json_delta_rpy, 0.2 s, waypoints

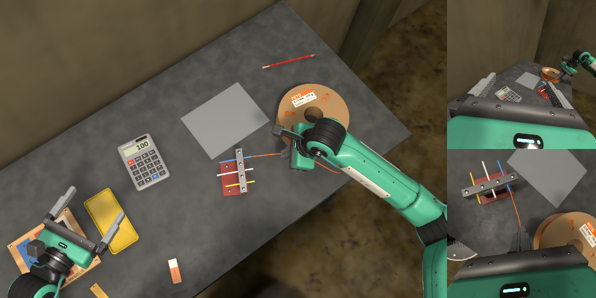R 607 25 937, 16 32 -94, 99 -2 16, 0. L 387 448 1129, 92 -38 -14, -39 -92 -3, 110. Camera 151 161 2086, 37 2 -93, 7 -100 0

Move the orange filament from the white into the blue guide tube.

{"right": {"position": {"x": -0.6, "y": 11.0, "z": -1.9}, "rotation": {"roll": -0.6, "pitch": 0.0, "yaw": 0.5}}, "left": {"position": {"x": 0.1, "y": 0.5, "z": -0.3}, "rotation": {"roll": 0.0, "pitch": -0.1, "yaw": 0.0}}}
